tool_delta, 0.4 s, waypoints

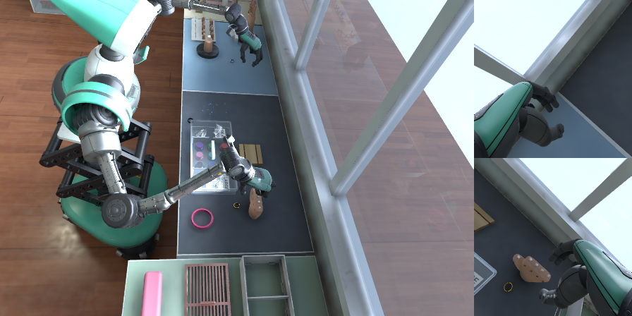R 184 901 589, 0 100 1, 97 0 25, 54, tips 15 12 124, 24 81 125, 7 81 125, -10 40 67, -21 39 60. L 184 901 1270, 1 100 0, -97 0 25, 30, tips 15 -24 124, 24 -70 125, 6 -69 125, -10 -40 66, -21 -39 59. Base. Camera 1827, 11 78 62, 99 -14 0

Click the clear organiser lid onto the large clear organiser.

done
